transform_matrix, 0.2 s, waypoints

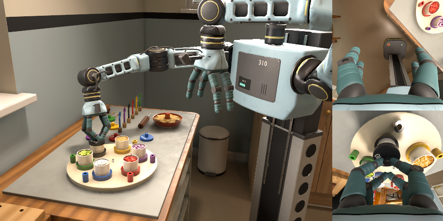R 605 -245 108, -2 30 -95, -100 -7 0, 8, tips 19 -14 130, 19 11 130, -19 5 130, -19 -5 130. L 409 141 335, 0 0 -100, 0 -100 0, 112, tips 19 66 131, 19 -66 131, -19 -66 131, -19 66 131. Base. Camera 854 746 561, -44 -83 -33, -89 46 2
right matrix: 0.066 -0.998 -0.019 0.605 -0.951 -0.069 0.302 -0.245 -0.303 -0.002 -0.953 0.108; gripper: 0.008; thumb: 0.019 -0.014 0.130; index: 0.019 0.011 0.130; middle: -0.019 0.005 0.130; ring: -0.019 -0.005 0.130
left matrix: 1.000 0.000 0.000 0.409 0.000 -1.000 0.000 0.141 0.000 0.000 -1.000 0.335; gripper: 0.112; thumb: 0.019 0.066 0.131; index: 0.019 -0.066 0.131; middle: -0.019 -0.066 0.131; ring: -0.019 0.066 0.131
base: 0.000 0.000 0.000

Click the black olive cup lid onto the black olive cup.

right matrix: 0.065 -0.998 -0.024 0.604 -0.949 -0.070 0.308 -0.244 -0.309 0.002 -0.951 0.093; gripper: 0.000; thumb: 0.019 0.005 0.121; index: 0.019 -0.018 0.113; middle: -0.019 -0.021 0.112; ring: -0.019 0.021 0.112
left matrix: 1.000 0.000 -0.003 0.410 0.000 -1.000 0.001 0.141 -0.003 -0.001 -1.000 0.335
